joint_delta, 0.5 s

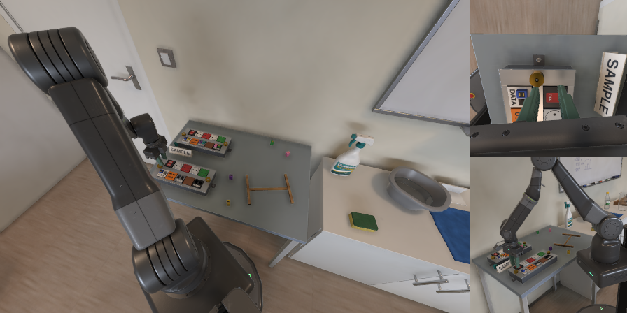R joints 12 48 92 0 40 134, 520 -162 74, 0 0 -100, 56 -83 0, 27. Torso joints 479. Base. Head -43 50. Camera -112 -53 737, 47 -44 -76, -69 -73 0

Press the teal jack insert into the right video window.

R563586296500617338496 B500500500
